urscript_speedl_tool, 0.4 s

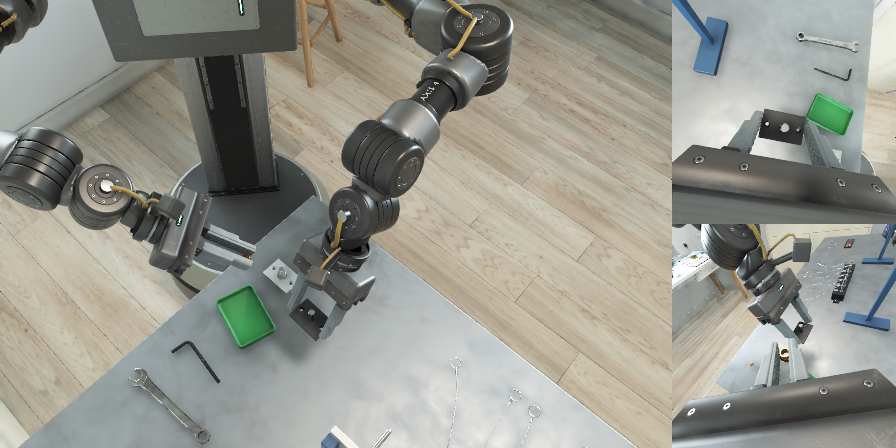R -115 748 420, 85 51 -12, -14 0 -99, 13. L -18 841 369, -34 87 -36, -71 1 70, 59. Camera 959, 2 84 54, 100 -2 0

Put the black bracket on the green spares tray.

speedl(in_tool([-0.003, 0.000, 0.002, 0.00, 0.00, 0.00]), a=5) # right
rq_move(255) # right
speedl(in_tool([0.054, 0.123, -0.052, -0.79, 0.00, 1.37]), a=5) # left
rq_move(141) # left
